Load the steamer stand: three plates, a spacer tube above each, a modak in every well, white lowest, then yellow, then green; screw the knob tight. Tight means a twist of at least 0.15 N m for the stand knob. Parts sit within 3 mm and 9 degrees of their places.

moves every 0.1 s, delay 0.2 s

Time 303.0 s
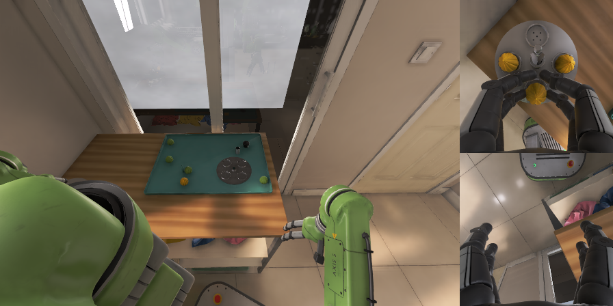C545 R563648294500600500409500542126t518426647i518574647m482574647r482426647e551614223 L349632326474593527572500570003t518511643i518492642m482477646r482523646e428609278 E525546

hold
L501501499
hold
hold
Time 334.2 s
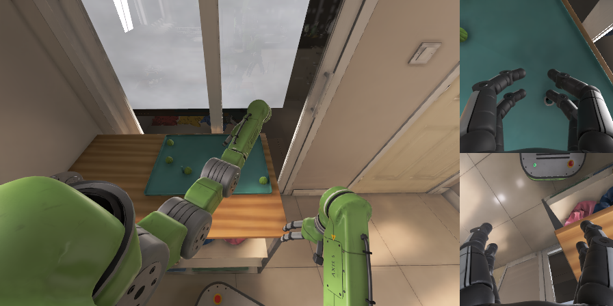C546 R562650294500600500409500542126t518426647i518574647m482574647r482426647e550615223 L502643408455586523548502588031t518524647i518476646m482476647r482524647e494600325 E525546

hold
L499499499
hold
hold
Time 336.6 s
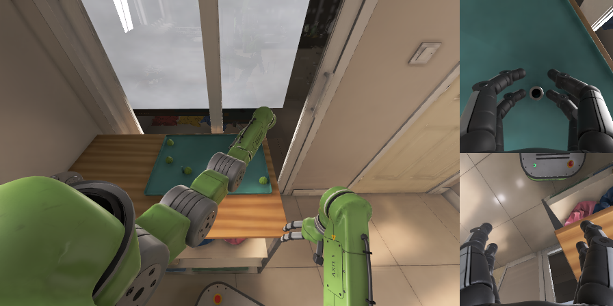C546 R562650294500600500409500542126t518426647i518574647m482574647r482426647e550615223 L507652410456587524548500588031t518523647i518476646m482476647r482524647e497599327 E525546

L499500499t500497499i500504499m500504499r500496499
Lt500494497i500509496m500510496r500490496
Lt500490495i500514493m500518492r500483492
Lt500487495i500517493m500521491r500479491
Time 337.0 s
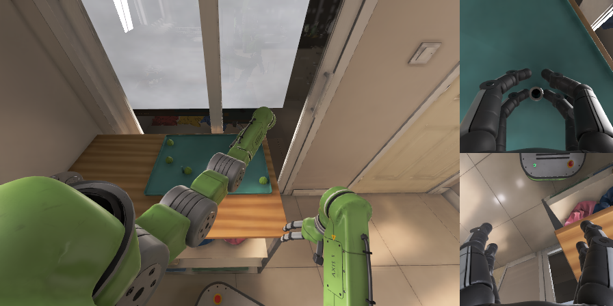C546 R562650294500600500409500542126t518426647i518574647m482574647r482426647e550615223 L507652411456587525549500587014t518515646i518485646m482483647r482517647e497599327 E525546

Lt500492496
Lt500495498i500508497m500520491
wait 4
L500492498
L498483498
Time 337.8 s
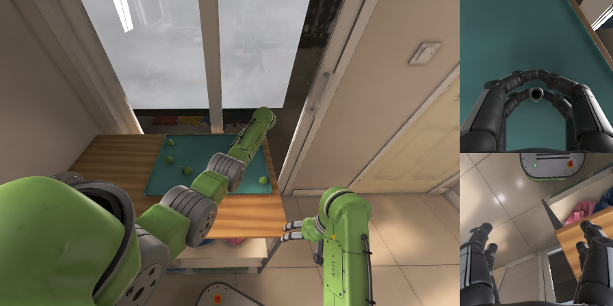C546 R562650294500600500409500542126t518426647i518574647m482574647r482426647e550615223 L507653410456587524549500587000t518507643i518495642m482484646r482516646e496599327 E525546

L491470495
L482462491
L469465485
L458473480
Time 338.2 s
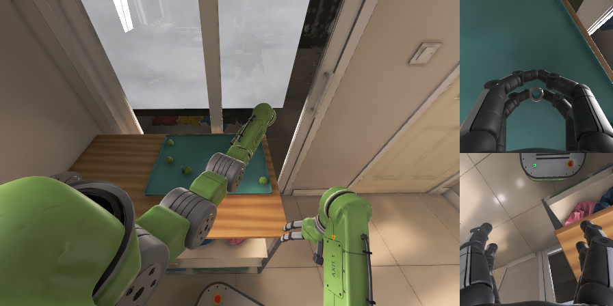C546 R562650294500600500409500542126t518426647i518574647m482574647r482426647e550615222 L505646410456587525549500587000t518507643i518495642m482484646r482516646e495599326 E525546

L451481478
L450486477
L449488477
L449488476
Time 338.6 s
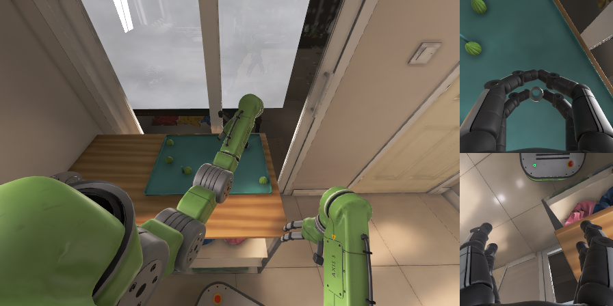C546 R562650294500600500409500542126t518426647i518574647m482574647r482426647e550615223 L489634403457587526550499587000t518507643i518495642m482484646r482516646e486604320 E525546

L449489476
L449489476
L449488477499500501500
L449488477
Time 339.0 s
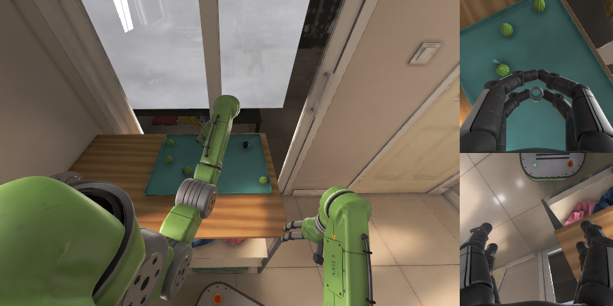C546 R563650294500600500409500542126t518426647i518574647m482574647r482426647e550615223 L468629393457587526550499587000t518507643i518495642m482484646r482516646e475609310 E525546

L449489477
L449489476
L449488476
L449488476
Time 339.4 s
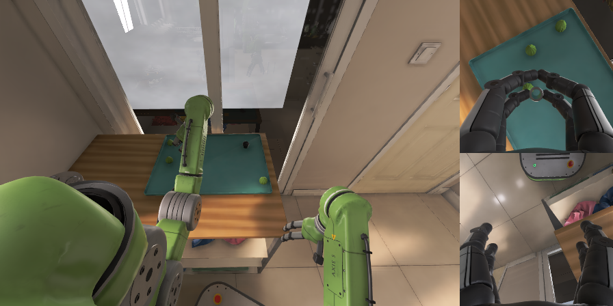C546 R563650294500600500409500542126t518426647i518574647m482574647r482426647e550615223 L446624383457587526550499587000t518507643i518495642m482484646r482516646e465611302 E525546

L449488476500500501500
L449489476
L450489477
L450489477
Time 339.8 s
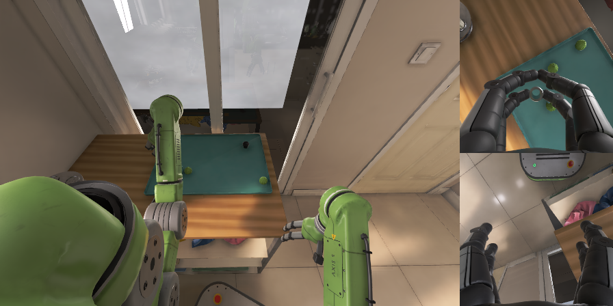C545 R563650294500600500409500542126t518426647i518574647m482574647r482426647e550615223 L424620374457587526550499586000t518507643i518495642m482484646r482516646e457611296 E525546

L450487476
L450488476
L451488476500501500500
L451488476
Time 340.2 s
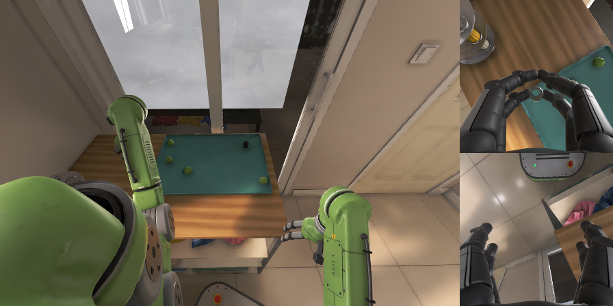C545 R563650294500600500409500542126t518426647i518574647m482574647r482426647e550615223 L403615364457587526550499586000t518507643i518495642m482484646r482516646e449610292 E525546

L450488476500500501500
L450488477
L451488477
L451488476500500501500
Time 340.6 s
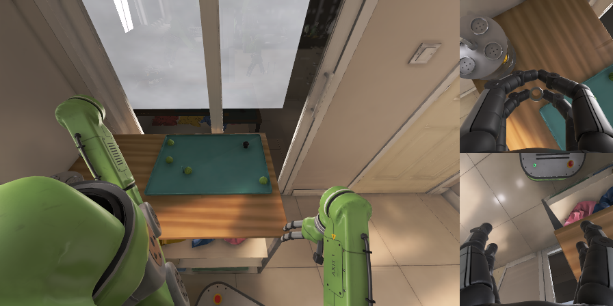C545 R563650294500600500409500542126t518426647i518574647m482574647r482426647e551615223 L381610354458587526551499586000t518507643i518495642m482484646r482516646e440607291 E525546

L451488475
L451488476
L453488478
L458488479
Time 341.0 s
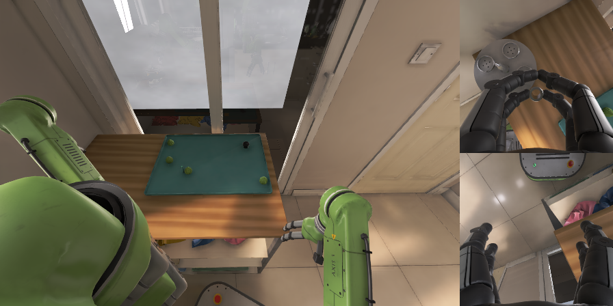C545 R563650294500600500409500542126t518426647i518574647m482574647r482426647e551615223 L359606344458587526551500586000t518507643i518495642m482484646r482516646e429603290 E525546

L469491484
L481494490
L493497495
L499498498
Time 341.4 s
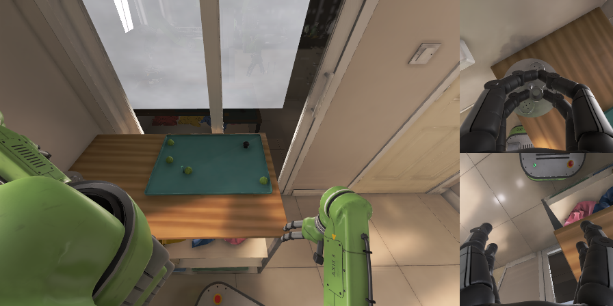C545 R563650294500600500409500542126t518426647i518574647m482574647r482426647e551615223 L342602336458587526551500586000t518507643i518495642m482484646r482516646e418597289 E525546

hold
hold
hold
hold
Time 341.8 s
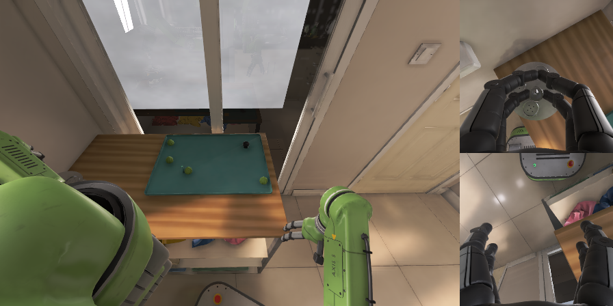C545 R563650294500600500409500542126t518426647i518574647m482574647r482426647e551615223 L339601335457586526551500586000t518507643i518495642m482484646r482516646e416597289 E525546

L502499499500501500500
L503499499
hold
hold
hold
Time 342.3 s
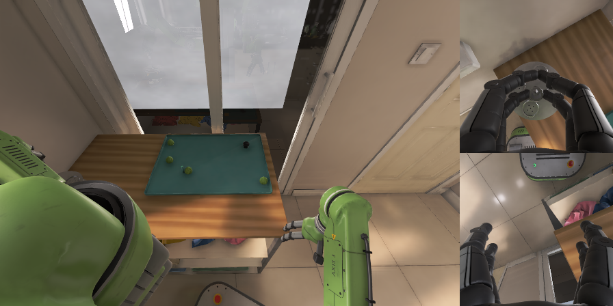C545 R563650294500600500409500542126t518426647i518574647m482574647r482426647e551615223 L340601335457587526552500585000t518507643i518495642m482484646r482516646e417597288 E525546

hold
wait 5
L501504498500499500500
L501509497
L501511497
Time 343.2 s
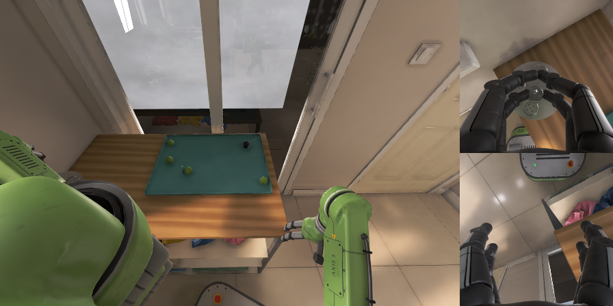C545 R563650294500600500409500542126t518426647i518574647m482574647r482426647e551615223 L340601335457586526552500586000t518507643i518495642m482484646r482516646e417597288 E525546

L501509498
L501510499
L501511499
L501511499
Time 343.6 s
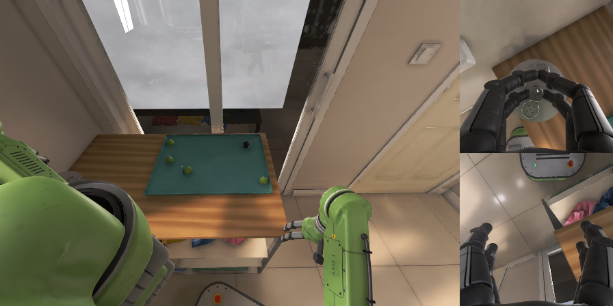C545 R563650294500600500409500542126t518426647i518574647m482574647r482426647e551615223 L340606335457587526551500586000t518507643i518495642m482484646r482516646e418600288 E525546

L500511499
L500513499
L501514499
L501514499
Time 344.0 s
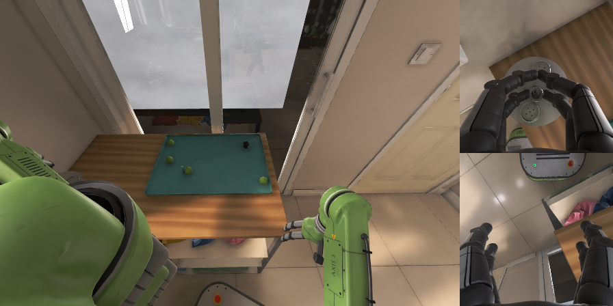C545 R563650294500600500409500542126t518426647i518574647m482574647r482426647e551615223 L340612335457587526551500586000t518507643i518495642m482484646r482516646e419604287 E525546

L501513498
L501507499
hold
hold
